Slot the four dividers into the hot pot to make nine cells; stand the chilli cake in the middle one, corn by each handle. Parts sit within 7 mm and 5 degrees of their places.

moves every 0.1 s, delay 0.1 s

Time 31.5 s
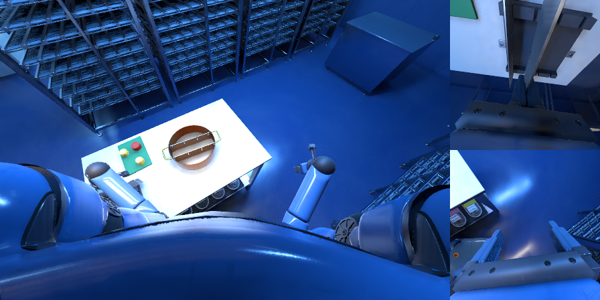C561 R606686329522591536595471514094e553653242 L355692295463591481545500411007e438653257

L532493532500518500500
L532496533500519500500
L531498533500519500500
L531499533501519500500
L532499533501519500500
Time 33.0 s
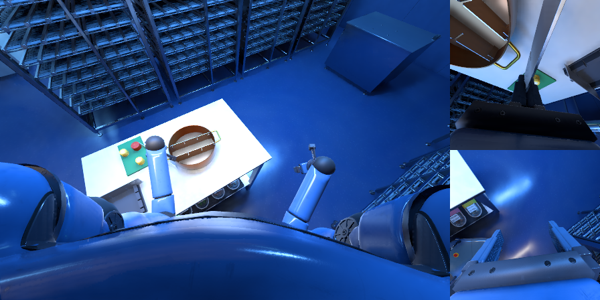C561 R606686329522591536595471514094e553653242 L407689348465591524444500417007e445653258

L534499532500519500500
L533499531500519499500
L533501531500518499500
L533504531501518500500
L529509527501516500500
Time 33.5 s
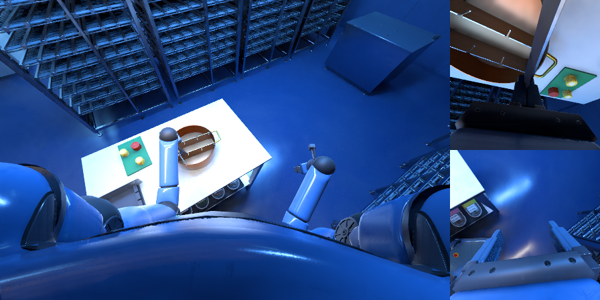C561 R606686329522591536595471514094e553653242 L425689366476591534419500442007e445651267

L523512520500513500500
L513510511500508500500
L505507504
L501503500
hold
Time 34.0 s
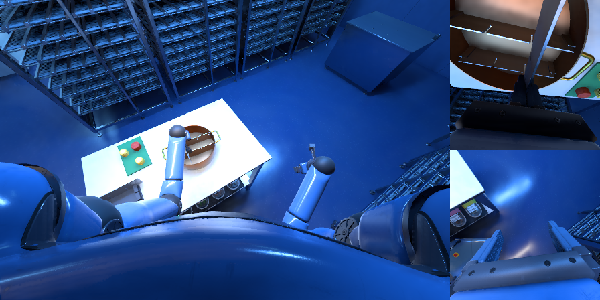C561 R606686329522591536595471514094e552653242 L435695375483591539409500459007e446650273

hold
hold
L499505500
L499511501
L499513500
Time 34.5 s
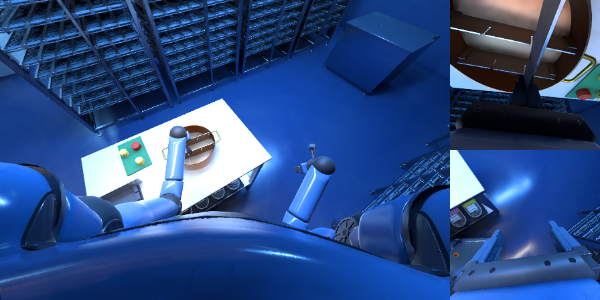C561 R606686329522591536595471514094e552653242 L435697375483591539409500459007e446650273

L500512500
L500513499
L501513499
L501513499
L500514499
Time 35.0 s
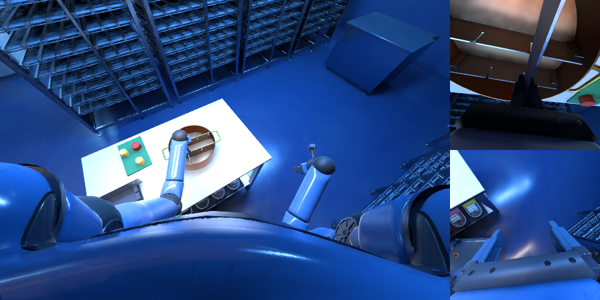C561 R606686329522591536595471514094e553653242 L435705376482591539409500459007e446650273

L500516500
L500517499
L500517499
L500515499
L500511499
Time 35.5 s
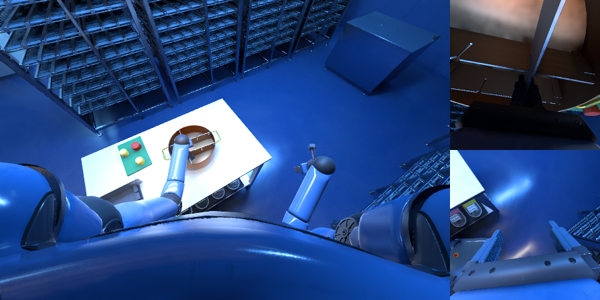C561 R606686329522591536595471514094e553653242 L435715376483591539409500459007e446650273

L500508499
hold
hold
L500499500
hold
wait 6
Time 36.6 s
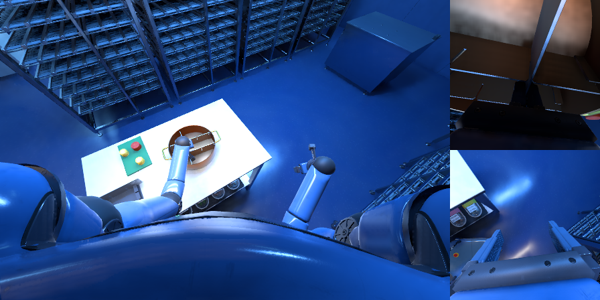C561 R606686329522591536595471514094e552653242 L435718376482590539409500459007e446650274

L500499499500500500514
hold
hold
L500500500
hold
L500492500
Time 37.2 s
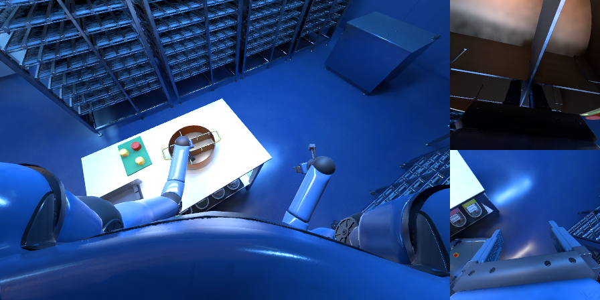C561 R606686329522591536595471514094e552653242 L435718376482590539409500459021e446650274

L500480500
L499468498
L496458496499502502500
L487461489497505505500
L475473481495508509503
